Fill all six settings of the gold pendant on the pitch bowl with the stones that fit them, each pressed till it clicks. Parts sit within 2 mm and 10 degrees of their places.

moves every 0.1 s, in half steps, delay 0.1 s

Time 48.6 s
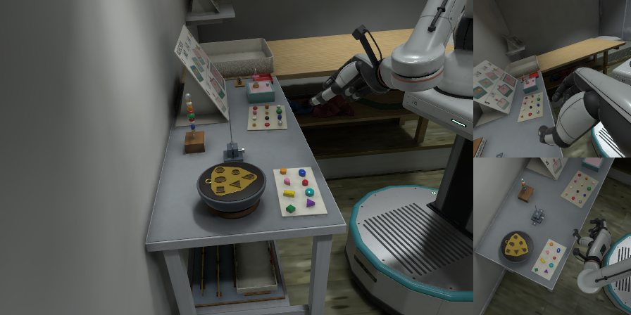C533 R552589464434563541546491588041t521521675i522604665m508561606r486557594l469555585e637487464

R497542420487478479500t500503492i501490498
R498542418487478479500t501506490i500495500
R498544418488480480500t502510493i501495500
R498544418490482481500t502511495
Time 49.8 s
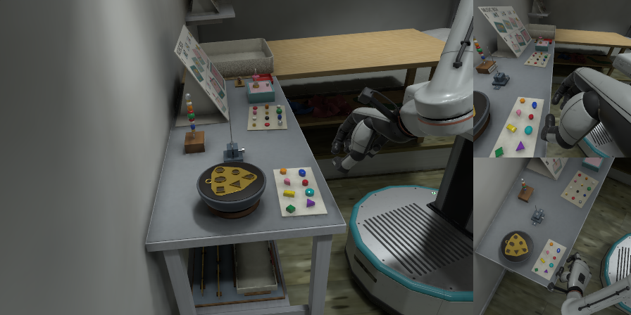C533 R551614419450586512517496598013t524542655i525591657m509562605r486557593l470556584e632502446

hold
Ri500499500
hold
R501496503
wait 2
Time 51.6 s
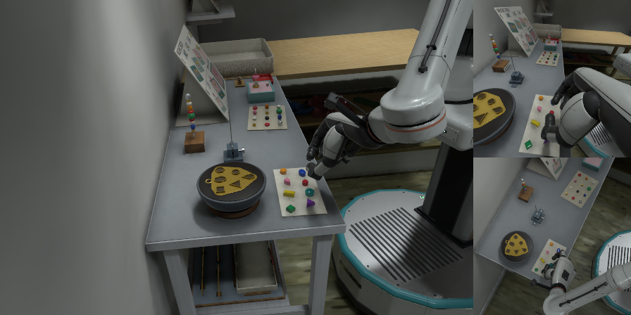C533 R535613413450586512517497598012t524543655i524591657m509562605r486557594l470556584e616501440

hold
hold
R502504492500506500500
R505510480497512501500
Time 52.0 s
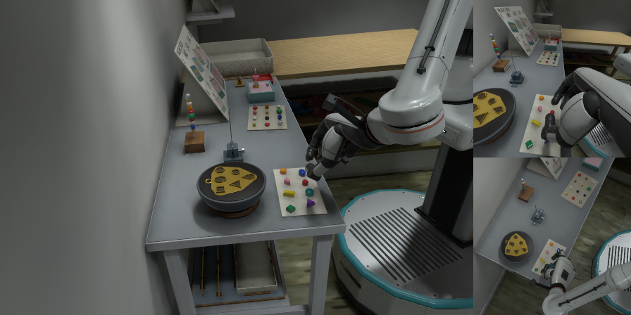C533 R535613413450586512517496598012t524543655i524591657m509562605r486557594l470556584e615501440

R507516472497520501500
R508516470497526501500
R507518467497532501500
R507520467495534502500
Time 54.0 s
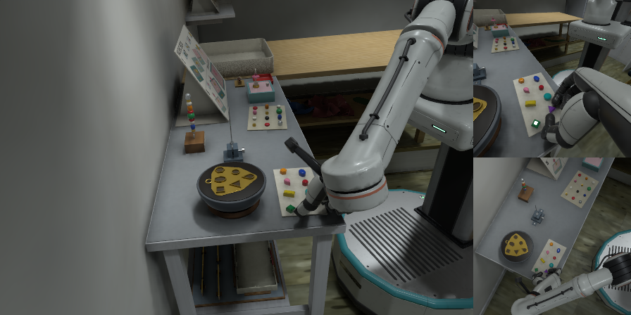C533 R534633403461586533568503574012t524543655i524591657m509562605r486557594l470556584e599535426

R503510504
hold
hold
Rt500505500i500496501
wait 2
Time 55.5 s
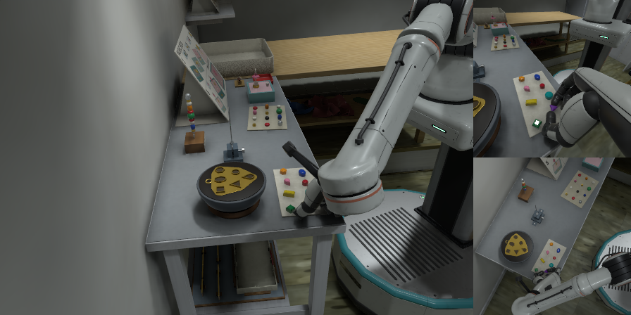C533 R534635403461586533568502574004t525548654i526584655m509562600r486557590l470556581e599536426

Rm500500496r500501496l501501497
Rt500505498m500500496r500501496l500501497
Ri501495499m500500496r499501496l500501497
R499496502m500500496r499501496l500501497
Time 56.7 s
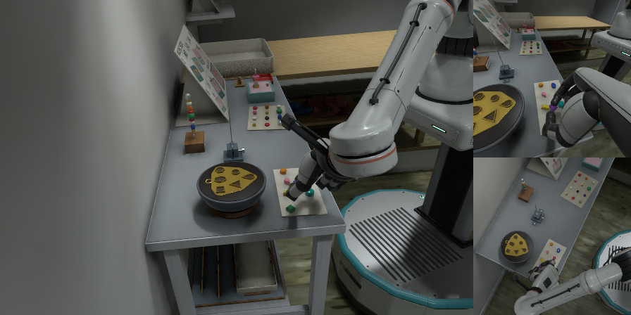C533 R526621403454586522548503587005t525548654i525584656m509563591r486560581l469558574e603521431

R447470509501446503500t501505499i501495498m500501498r499501498
R448474507499446502500t501506498m500501498
R447478509500446500500l500500499
R442480509502446501500i501494498m500500499
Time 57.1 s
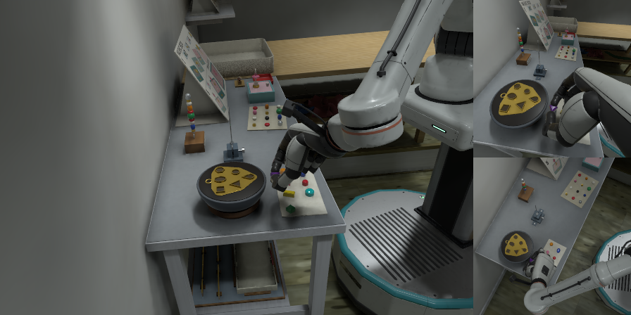C533 R513614403449586500504503600004t525549654i526584656m509564590r485561580l469559573e607508438

R440482510499446502500r500500499
R438486509499450502500
R442494509499456502500
R452504508499466502500
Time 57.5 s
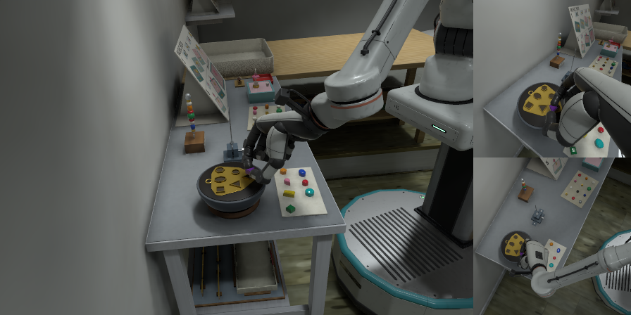C533 R500611403453586480465503594004t525549654i526584656m509564589r485561580l468559572e608500448

R469512506499478502500
R485512503499490502500
R496506503
Ri501495498
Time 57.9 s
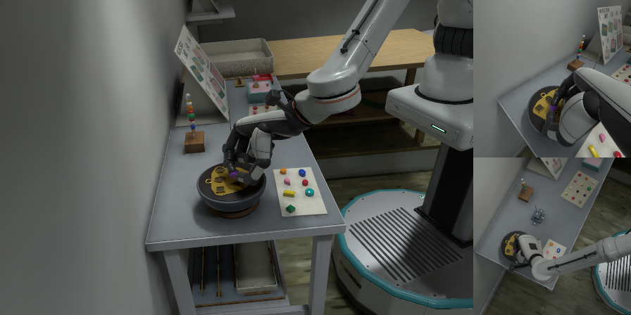C533 R492613403458586471448503586004t525549654i526584656m509564589r485561580l468559572e605500451

Rt500503499i500497498
Rt500502500i500498499m500499502r500499502l501499502
R503504504500496500500m500499504r500499503
R504512505500488500500t501503499m500499504r500499503l501499503
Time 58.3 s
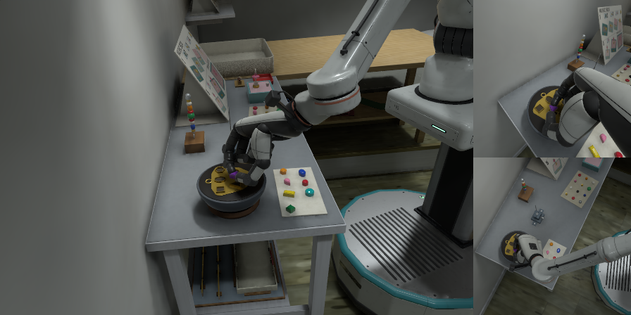C533 R492613403457586471448503586004t524548655i525584656m509564590r485560580l468559573e605500451

R504516505499488502500
R503514504499494502500m500500502r500500501
R503510504i501497498m500500501l501500500
R501506503i500497499
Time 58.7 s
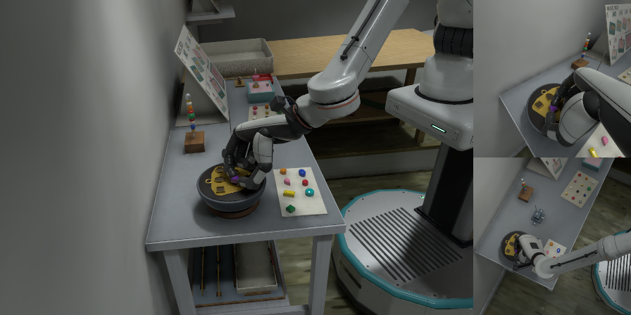C533 R493617404459586468443503582004t525548655i525584656m509563594r486560583l469558576e605499452

R502504501l501500501
Rt500503499
Rt500504499l501500500
Rt500504498i501496498m500500498r500500498l500501499
Rt500505498m500501497r500501497l500501498
Rt500502499i500498499m500500499r500500499l500500499
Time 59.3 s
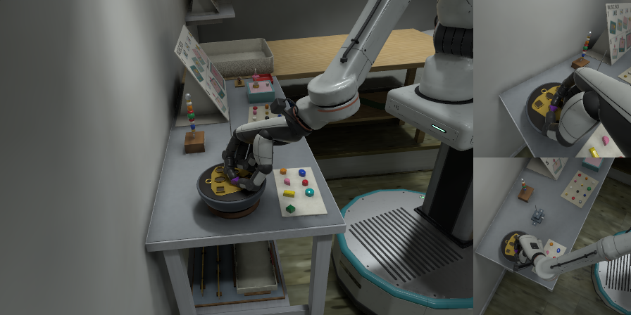C533 R493617404459585468443503582004t525548655i525584656m509563594r486560583l469558576e605500452

R501500503t500500501i500500501m500500502r500500501l500499501
R501498503t500499500i500501500
R501496503t500498500i500502500r500500501
R502490501t500497500i499503500
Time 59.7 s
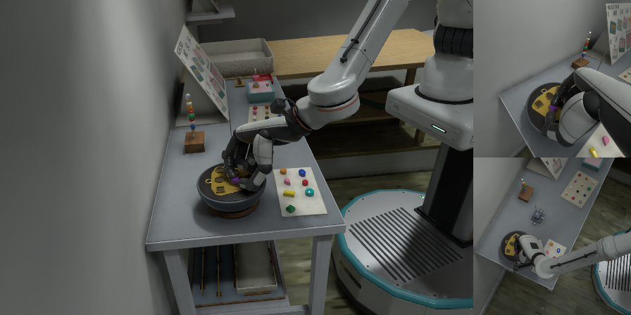C533 R493617404459586468443503582005t525548655i526584656m509563594r486560583l469558576e605500452

R502478501t500497500i499503500
R503472499t500496500i499505500m500499504r500499503l501500502
R507474495497500498500m500499507r500501505l500501504
R511484488496500495500m500499508r500501505l500501504
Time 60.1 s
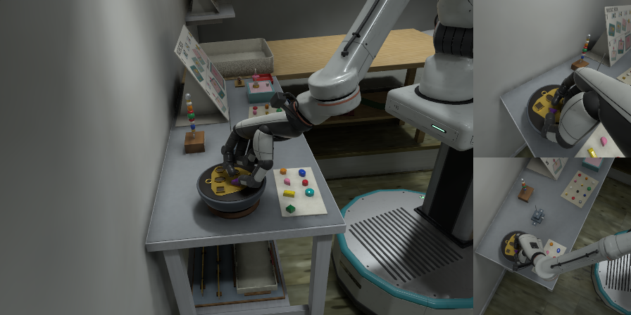C533 R493614403459585468443503582010t525544655i525589656m509563595r486559584l469557576e606498453

R514492483496498495500t499499500m500500503r500500503l500500502
R513500482495500497500m500500503r500500503l500500502
R509506489495500497500m500500503r500499502
R505512496r500499502l501500502
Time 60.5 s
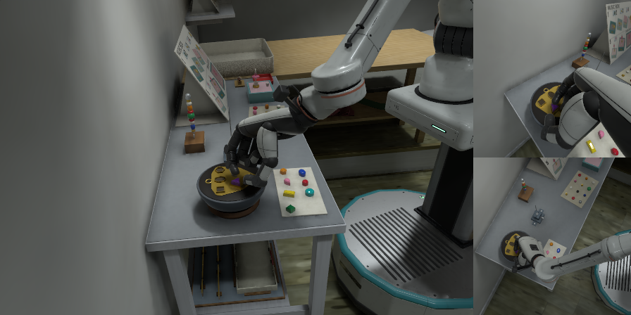C533 R496612400461585465443507582013t524542655i524591656m509562602r486560589l468558580e608497453

R502518501r500499502
R500524504r500499502l501499501
R502532505l500499501
R503536504i499502503r500499501l500499501
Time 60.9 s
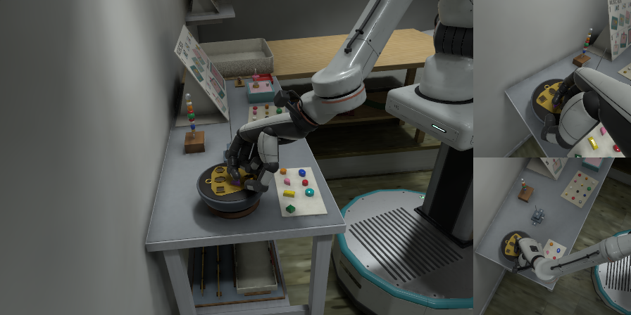C533 R496615399462585464443508581012t524542655i525590654m509561605r486559592l469558582e607498452

R506532501r500499501
R506532501i498505506l501499501
Ri497506507
Ri497507508l501499501
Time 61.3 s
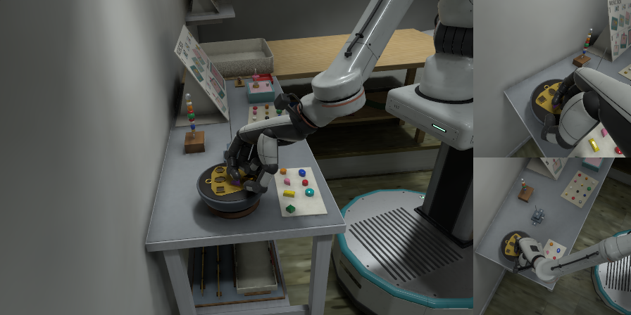C533 R495616400461585465442507581011t524542655i526587652m509561605r486557594l469556584e606499451

R511524501t500503500i498502506
R516510504t501504499i499503503r500500499
R535502511497510496500t501506499i500499501m500500496r500500496l500500497
R563498522497524498500t501507498i500496499l501501496
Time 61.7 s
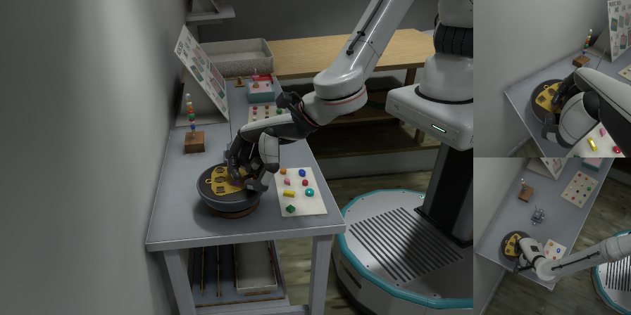C533 R497615400461586466443507582009t525545654i525589655m509561605r486557593l470556584e607498452

R574488523497538501500m500500495r500500496
R575496526500548500500i500497499m500500495r500500496l501501496
R572506522503556499500t499495502i499502502m500500503r500500503l500500503
R566510521503558499500m500500507r500500503l500498504
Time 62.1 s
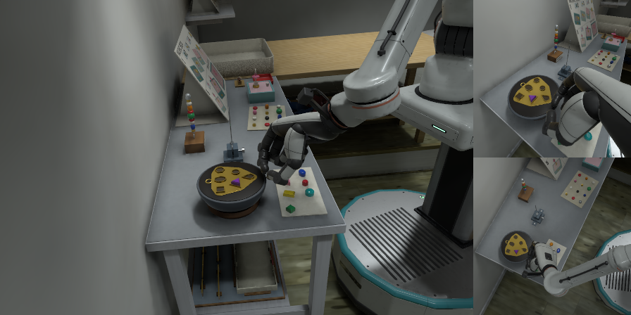C533 R512615405452585478469507595001t525551653i526585655m509562598r486557588l470557579e613495450

R563512519503558499500
R560514520504558497500r500500503l500500502
R560518520504558497500
R562520521502558497500
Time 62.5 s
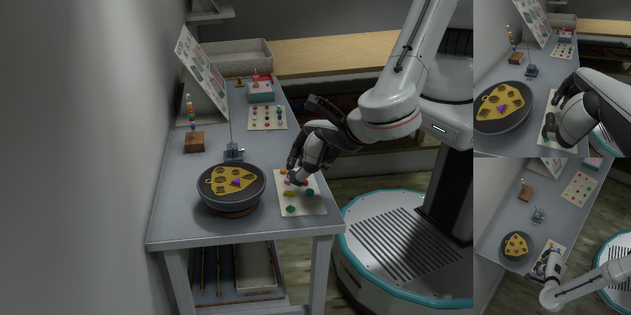C533 R525617411448585502513505599008t524545655i525588657m509561605r486557593l470555584e612501442

R559524522502554497500
R555528524501548498500
R543530522501538498500
R525528516501526498500
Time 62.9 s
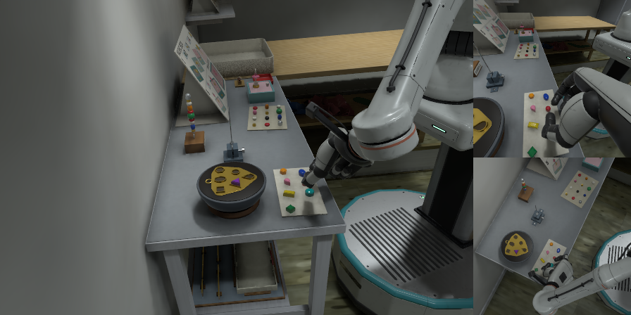C533 R538623416453585522548504588008t524545655i525588657m509561606r486557594l470556585e609508437

R509522509501514498500
R503510506
hold
hold
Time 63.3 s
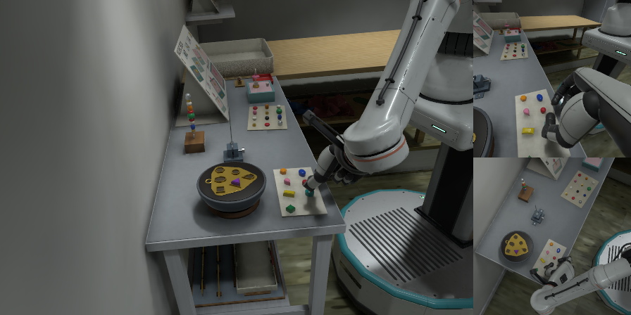C533 R540627418456585527556503583008t524545655i525588657m509561606r486557594l470556585e606512435

R490506513
R480514523
R478526527
R481532521
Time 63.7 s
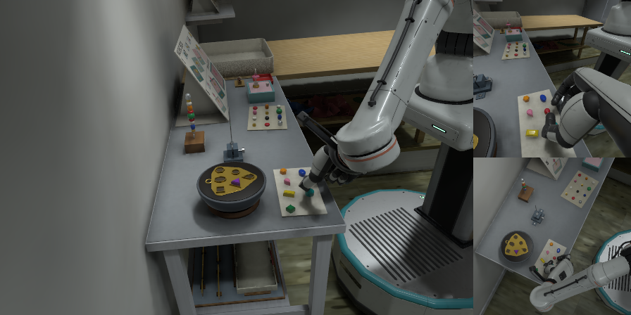C533 R537629421456586527556503583008t524545655i525588657m509561606r486557594l470556585e605513436

R488528514
R496520507
hold
R501502503
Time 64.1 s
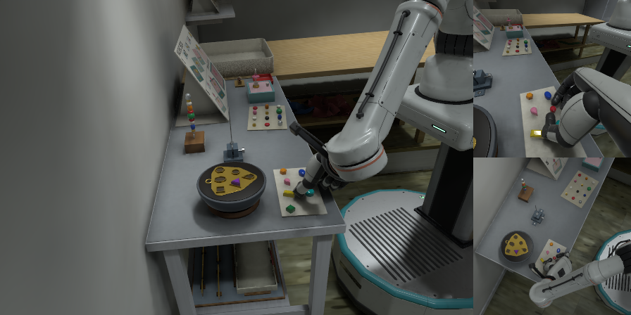C533 R535635423456586527556503583008t524545655i525587656m509561606r486557594l470556585e602516436

hold
Ri500501501
Rt500504500i500498501
Rt500506500i500496501
hold
Rt500503500i500495500
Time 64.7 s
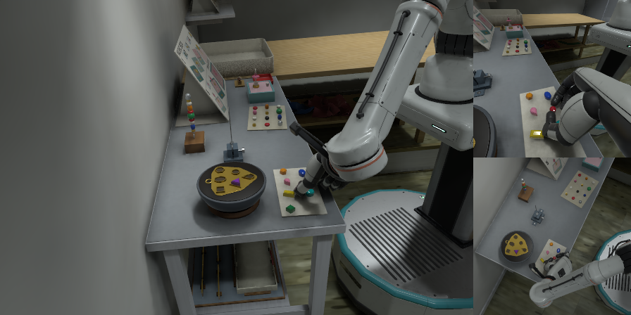C533 R535635423456586527556502583003t524549655i525585657m509561606r486557594l470556585e602516436

Rt500498500i500499500
Rt500501499i500498499m500500498r500500498l500500499
Rt501503498i501496498m500499495r500500496l501500496
Rt501505498i501495498r500500496l501501496
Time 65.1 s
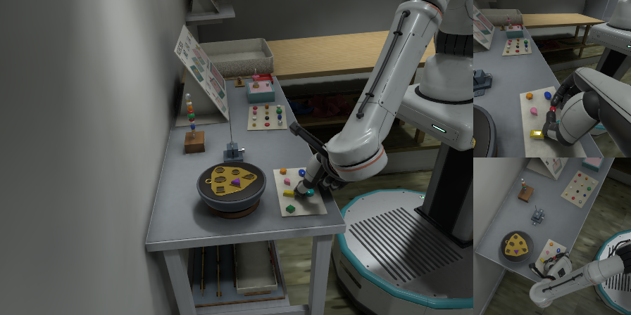C533 R535635423456586527556503583002t525550654i525584656m509561604r486557593l470556584e602516436

Rm500500495r500500496l501501496
Rt500505498m500500495r499500496l501501496
Ri500496499r499500496
Rm500500496r500501496l500501497
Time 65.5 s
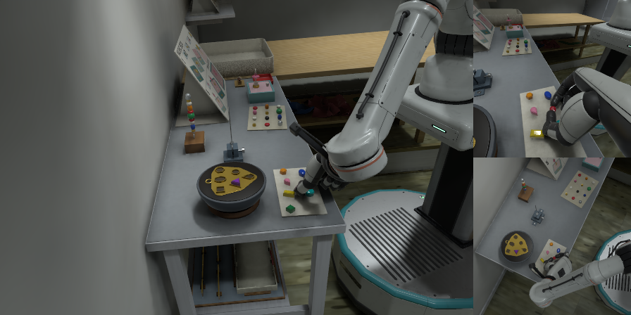C533 R535635423456586527556503583000t525550654i526583656m509561597r486557587l470557578e602516436

Rm500500496r500501496l500501497
R501498503
R501486503i501495498m500501496r500501496l500501497
R496470503500498500500
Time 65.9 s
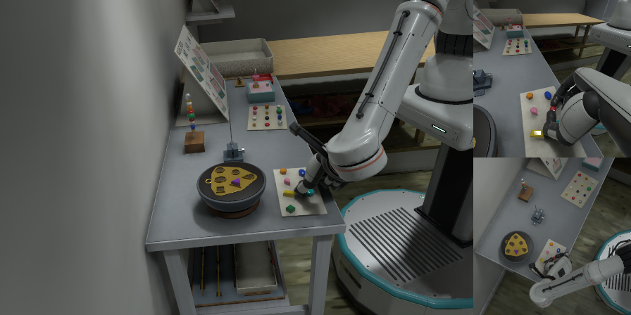C533 R535635423456586527556503583000t524551654i526583656m509561593r486558583l470558575e602516436

R488450500500492500500t501503499i501497499r499502498l500501498
R477440501500482500500t500502500i500498500m500502500r499502499
R460438498500468500500t500502499m500501502r499501501l501499501
R446442497500458500500r500500502l501499502
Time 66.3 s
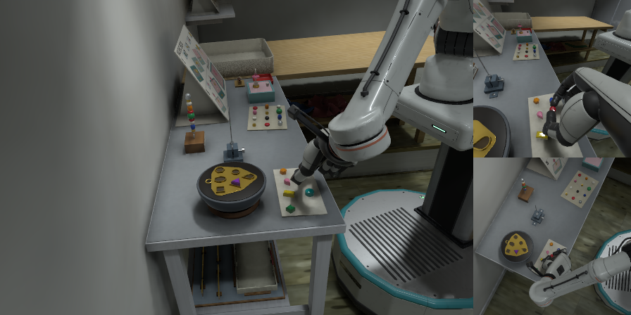C533 R530624422454586522547503588002t524550655i526583657m509563591r486560580l469559573e604511439

R437452497501450503500t501503498i501497498r500500502
R435462498501446503500t501504499i501496498r500501500
R434470495501446503500t501504499m500501498r500501498l500501499
R432474494499446502500t501505498i501495498l500501498
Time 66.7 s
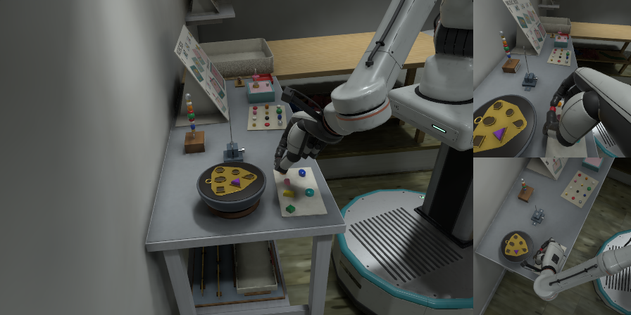C533 R516615420449586503510503599001t524550654i526583656m509563592r486560582l469558575e608502445

R429478497499446502500m500501498r500501498
R427482496499448502500t501505498m500500498
R430488495501454503500t501506498i501495498r499501499
R437496497501462503500
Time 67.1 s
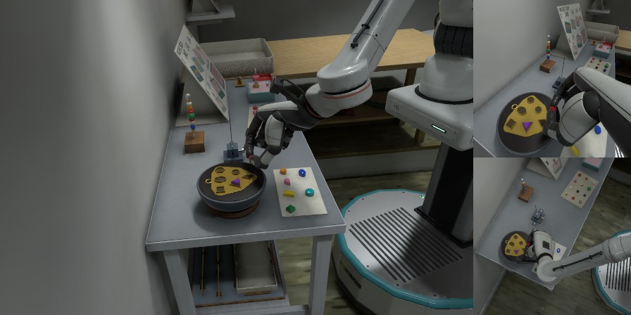C533 R500611417452586483471503596001t525551654i526582656m509564590r486561580l469559573e609496453

R455508498499474502500
R475516500499484502500
R491512500499492502500
hold
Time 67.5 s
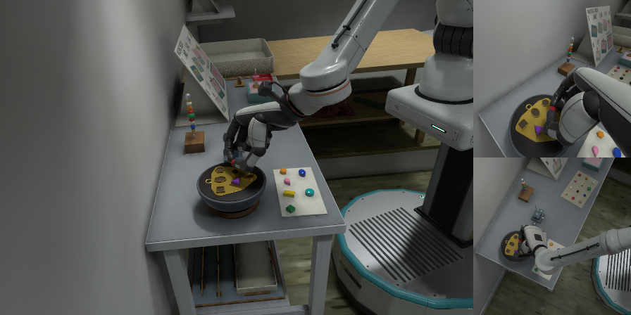C533 R491613416456586475454503589001t525551654i526583657m509564589r485561580l469559573e605497455

Rt501504499i500495498r500501499l500500499
Rt501502499i500497498m500500501
R501500503i500497499m500499503r500499502l501499502
R501508503m500499504r500498503
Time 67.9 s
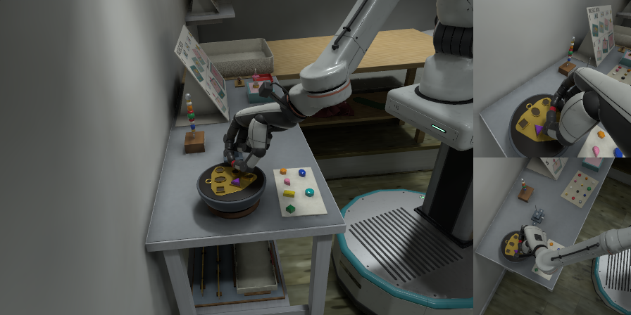C533 R492613416456586474454503589002t525550655i526583656m509564589r485561579l468559572e605497456

R503514502m500499504r500499503l502499503
R503516502499500502500r500499502l501499502
R503514502
R501512503
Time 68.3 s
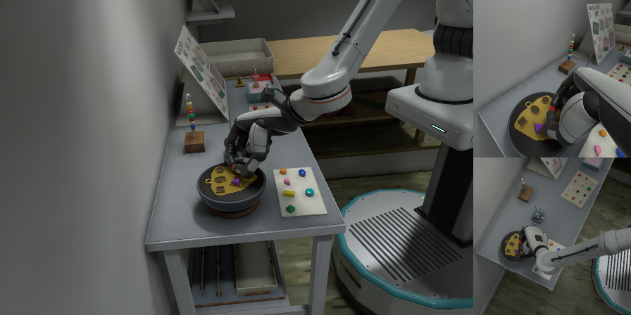C533 R492616416455586474454503589001t525550654i526583657m509562594r486559583l469558576e604498455

R501506503
Rt500503499m500500501
Rt500504499i500497499m499500500
Rm500501498r500501499l501501499
R502504501t500505498i500496498m500501497r500501497l500501498
Rt500504499r500501498
R502502501t500501500i500499500m500499501r500499500l500499500
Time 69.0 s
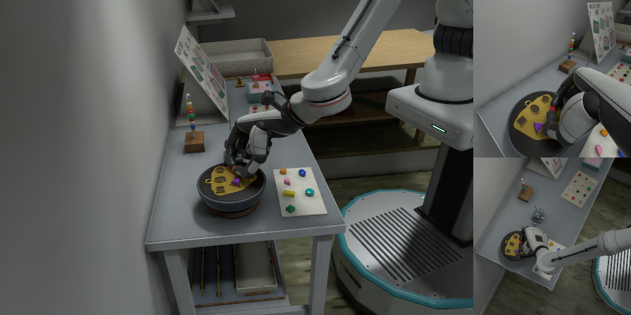C533 R492617416455585474454503589001t525550654i526582656m509563592r486560583l469558575e604499454

R501500503t500499500i500501500m500499502r500499502l500499502
R501498503t500498500
R502494501t500498500i500502500
R502484501t500497500i500503500
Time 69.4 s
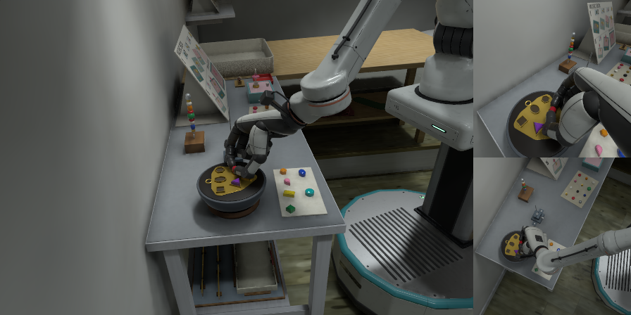C533 R492617416455586474454503589003t525549654i526583656m509562593r486559583l468557576e604499454

R502474501t500495500i499505500m500500502r500500502l501500501
R505474496498500499500t500496500m500499507r500498504l502498504
R508480491497500498500m500500508r500497505l501499506
R510488483495500497500m500500508r500497505l501499505
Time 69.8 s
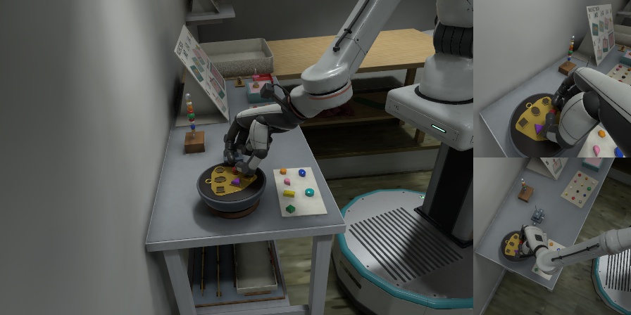C533 R492613416455586474454503589009t525544654i525588656m509562596r486558586l469557577e606497455

R512496479493500496500m500500503r500500503l500500504
R510502483495500497500m499500503r500500503
R507508492497500498500l500500502
R503516499r500500502l501500501
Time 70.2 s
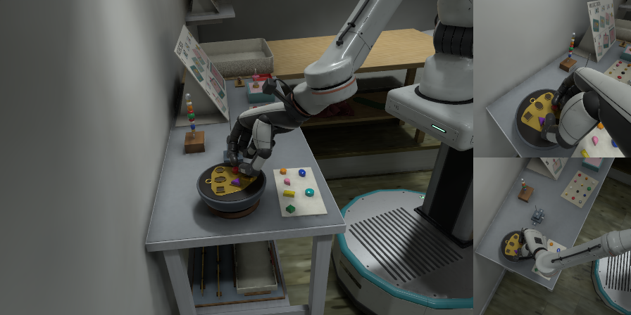C533 R494612412457585471454507589011t525544654i525589656m509562603r486556591l469556583e607496455

R501522503r500501502
R500528504m500500501
R502536505
R504536505i499503504
